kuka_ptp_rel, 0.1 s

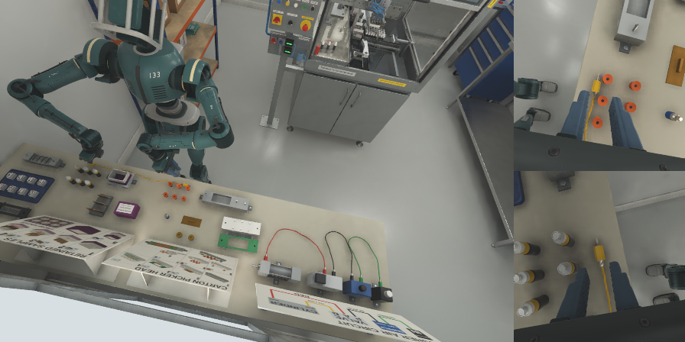R joints 84 42 -108 115 70 -97 -14, 378 -243 74, 0 -43 -90, -100 0 0, 27. L joints 91 36 -104 116 82 -101 -8, 379 191 134, -1 40 -92, 100 2 0, 27. Torso joints 495. Base. Camera 869 566 1099, -52 -1 -85, -19 98 10

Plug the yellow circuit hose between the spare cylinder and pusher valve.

R: PTP_REL {A1 -0.89, A2 0.41, A3 -0.57, A4 -0.58, A5 -1.22, A6 0.99, A7 -0.43}
